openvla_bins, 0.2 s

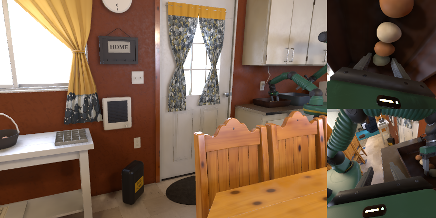R 1534 -226 2463, -80 50 -33, -43 -10 90, 56. L 1381 -84 2696, 36 87 33, -38 -18 91, 67. Base. Camera 1307, 0 -98 -20

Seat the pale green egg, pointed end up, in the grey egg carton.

128 128 128 128 128 128 129 129 133 129 129 128 128 148 128 128 128
